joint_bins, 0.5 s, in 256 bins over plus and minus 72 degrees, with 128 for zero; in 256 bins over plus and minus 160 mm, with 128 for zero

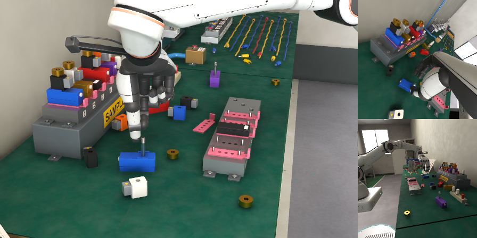R joints -40 52 44 -76 122 71, 667 338 102, -1 0 -100, 28 -96 0, 38, tips 21 37 177, 34 96 178, 9 96 178, -14 57 93, -30 55 85. Torso joints 396. Base. Camera 350 1157 517, 24 -88 -41, -96 -27 2

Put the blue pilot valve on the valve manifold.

128 129 138 136 114 143 71 128 128 128 128 128 128 128 128 128 128 128 128 128 128 128 128 128 128 128
